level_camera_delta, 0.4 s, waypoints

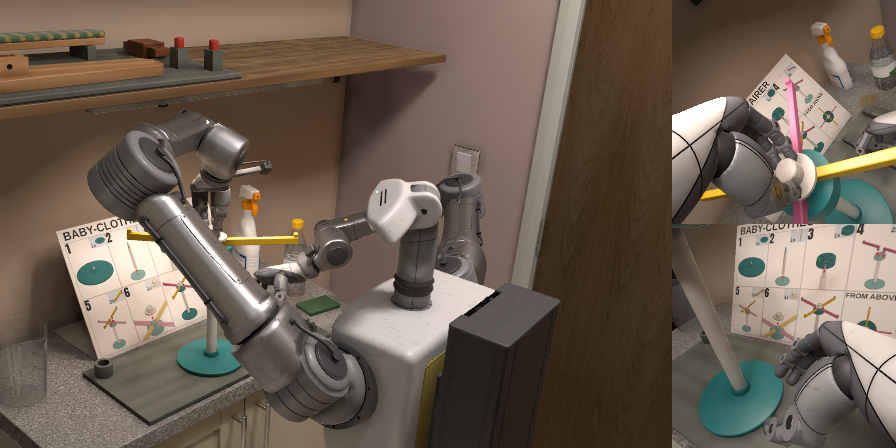R -121 822 1544, -34 75 -57, -86 0 51, 46, tips 14 20 134, 26 81 135, 7 82 135, -11 44 71. L -210 598 1478, 0 100 0, 44 0 -90, 21, tips 15 -31 133, 27 -68 135, 7 -67 134, -11 -46 60. Base. Camera 922, 3 36 93, 100 -8 0

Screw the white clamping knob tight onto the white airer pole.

R502499501500500500501t500500500i500500500r500500500 L501495501499497500506t500505500i500495500m501495500r500501500 B500500500
